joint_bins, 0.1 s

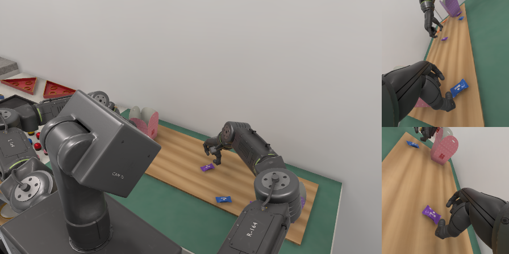R joints 97 3 -106 57 116 -45 -19, 609 111 50, 1 1 -100, 41 91 1, 20, tips 13 17 91, 14 62 92, 5 37 62, -8 34 55, -18 33 50. L joints 116 83 -119 96 119 -58 -47, 479 394 51, 1 -1 -100, -63 78 -1, 20, tips 13 -17 91, 14 -62 92, 5 -36 62, -8 -34 55, -18 -33 50. Torso joints 594. Base. Camera -105 -299 734, 68 48 -56, 60 -80 5

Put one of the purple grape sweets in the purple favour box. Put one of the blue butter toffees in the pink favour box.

127 127 122 130 129 134 131 65 128 128 128 128 128 128 128 128 128 128 128 128 128 128 128 124 129 126 130 128 134 126 63 128 128 128 128 128 128 128 128 128 128 128 128 128 128 128 128 128 128 128
